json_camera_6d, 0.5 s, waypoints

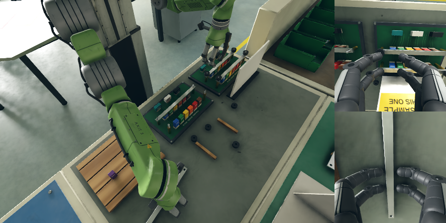R -3 283 579, 7 57 82, 80 46 -39, 23, tips 18 -19 130, 18 20 130, -18 20 130, -18 -20 130. L 197 -220 751, 7 57 82, 69 -63 37, 32, tips 18 24 147, 18 -24 147, -18 -24 147, -18 24 147. Base. Camera 1492, -7 -57 -82
{"right": {"position": [-0.003, 0.283, 0.579], "rotation": [0.595, -0.682, 0.425, 0.801, 0.458, -0.386], "gripper": 0.023, "thumb": [0.018, -0.019, 0.130], "index": [0.018, 0.020, 0.130], "middle": [-0.018, 0.020, 0.130], "ring": [-0.018, -0.020, 0.130]}, "left": {"position": [0.197, -0.220, 0.751], "rotation": [-0.724, -0.536, 0.434, 0.686, -0.626, 0.370], "gripper": 0.032, "thumb": [0.018, 0.024, 0.147], "index": [0.018, -0.024, 0.147], "middle": [-0.018, -0.024, 0.147], "ring": [-0.018, 0.024, 0.147]}, "base": [0.000, 0.000, 0.000]}

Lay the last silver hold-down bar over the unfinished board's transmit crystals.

{"right": {"position": [-0.004, 0.283, 0.581], "rotation": [0.595, -0.683, 0.424, 0.801, 0.459, -0.385], "gripper": 0.015, "thumb": [0.018, -0.015, 0.131], "index": [0.018, 0.015, 0.131], "middle": [-0.018, 0.015, 0.131], "ring": [-0.018, -0.015, 0.131]}, "left": {"position": [0.198, -0.219, 0.751], "rotation": [-0.724, -0.536, 0.434, 0.686, -0.627, 0.370], "gripper": 0.031, "thumb": [0.018, 0.024, 0.146], "index": [0.018, -0.024, 0.146], "middle": [-0.018, -0.024, 0.146], "ring": [-0.018, 0.024, 0.146]}, "base": [0.000, 0.000, 0.000]}
